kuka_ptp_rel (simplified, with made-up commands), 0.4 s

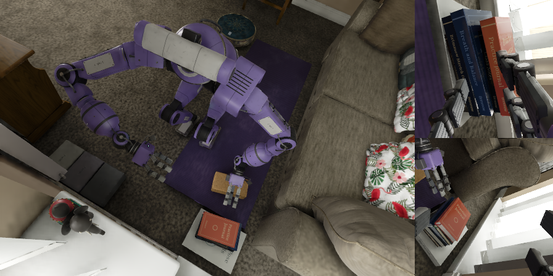R joints 90 72 -74 122 -34 17 -142, 501 76 487, -7 95 -30, 63 28 72, 128. L joints 20 57 -48 86 -78 -62 56, 409 420 164, 90 21 -39, 38 6 92, 46. Torso joints 9. Camera 764 274 1446, -45 -12 -88, -47 87 13

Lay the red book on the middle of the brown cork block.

R: PTP_REL {A1 9.19, A2 6.57, A3 1.55, A4 -0.48, A5 -0.19, A6 10.83, A7 1.43}
L: PTP_REL {A1 4.90, A2 -5.94, A3 -1.59, A4 -12.89, A5 -10.79, A6 -6.91, A7 9.72}
